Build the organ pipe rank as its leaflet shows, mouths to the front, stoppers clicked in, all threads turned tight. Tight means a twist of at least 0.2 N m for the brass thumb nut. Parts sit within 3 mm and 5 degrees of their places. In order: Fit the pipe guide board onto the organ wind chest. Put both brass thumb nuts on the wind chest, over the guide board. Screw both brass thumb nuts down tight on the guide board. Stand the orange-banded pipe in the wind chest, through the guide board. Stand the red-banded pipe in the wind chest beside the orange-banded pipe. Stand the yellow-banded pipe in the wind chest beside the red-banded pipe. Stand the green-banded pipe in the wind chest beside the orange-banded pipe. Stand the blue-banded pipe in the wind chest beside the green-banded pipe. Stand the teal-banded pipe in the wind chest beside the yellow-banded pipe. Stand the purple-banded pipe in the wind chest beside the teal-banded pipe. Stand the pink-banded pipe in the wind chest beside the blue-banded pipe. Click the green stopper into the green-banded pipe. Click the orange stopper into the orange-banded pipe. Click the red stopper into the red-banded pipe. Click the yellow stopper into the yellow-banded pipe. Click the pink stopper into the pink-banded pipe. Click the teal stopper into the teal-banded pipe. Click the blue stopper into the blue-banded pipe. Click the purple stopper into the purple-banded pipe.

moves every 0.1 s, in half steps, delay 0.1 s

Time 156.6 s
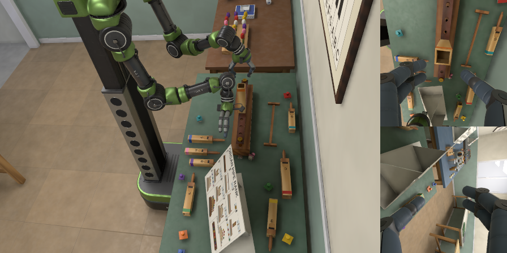C550 R496794480477543413481410460059t500461645i512537646m488537646e419762517 L524777556498600500599502483054t500536646i512465646m488465646e445758606

R508488487538550461500
R508488487538550461500
R508488485536552462500
R508488485537552464500
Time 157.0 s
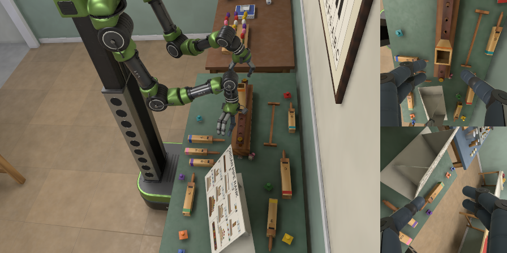C550 R497793478467565431453426453059t500461645i512537646m488537646e422761515 L524777556498600500599502483054t500536646i512465646m488465646e445758606

R506488485537552465500
R508486487539552465500
R506486487539552465500
R506486487539554465500
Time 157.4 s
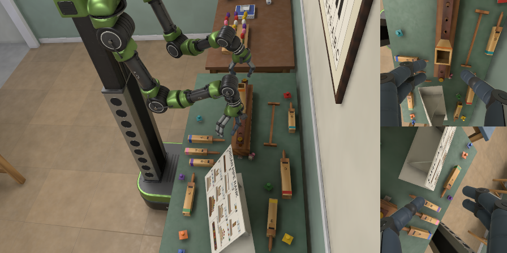C550 R499791476466586462423452459059t500461645i512537646m488537646e424761510 L524777556498600500599502483054t500536646i512465646m488465646e445758606

R506488487537554465500
R506488487537554465500
R506488487539552467500
R504488487539552467500
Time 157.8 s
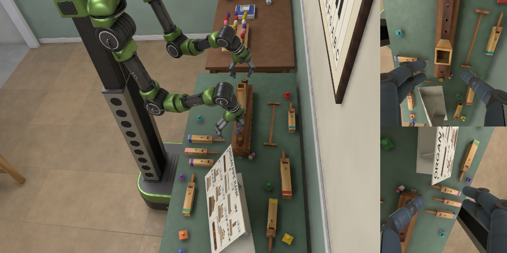C550 R500790474475596488407473476059t500461645i512537646m488537646e423761508 L524777556498600500599502483054t500536646i512465646m488465646e445758606

R504490487537548469500
R502490489534546472500
R503490491531540477500
R503492493525534480500
